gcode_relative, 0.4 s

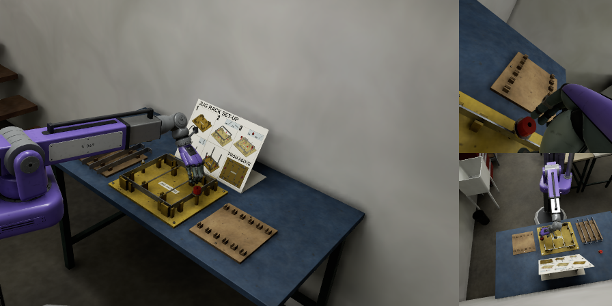R 670 37 120, 0 1 -100, 21 -98 -1, 45, tips 15 18 122, 21 78 123, 4 78 123, -13 79 119, -28 80 107. Base. Camera -5 -1280 1105, 46 73 -50, 87 -49 9

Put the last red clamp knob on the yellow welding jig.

G91 G1 X-1.8 Y71.7 Z-5.9 A0.0 B0.1 C16.5 S45.6
